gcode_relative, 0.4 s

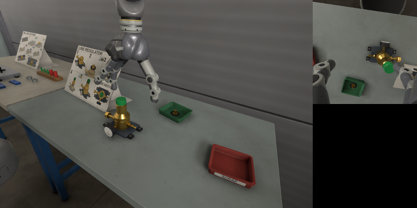R 387 -324 231, 0 0 -100, 26 96 0, 138, tips 0 -82 177, 30 124 158, 0 79 179, -30 124 158. Base. Camera -55 -490 441, 86 16 -49, 21 -98 5

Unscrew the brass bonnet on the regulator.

G91 G1 X16.3 Y19.1 Z-13.2 A0.0 B0.1 C-36.8 S111.6
M100 (thumb) 0.0 8.3 0.3
M100 (middle) 0.0 -15.4 0.1
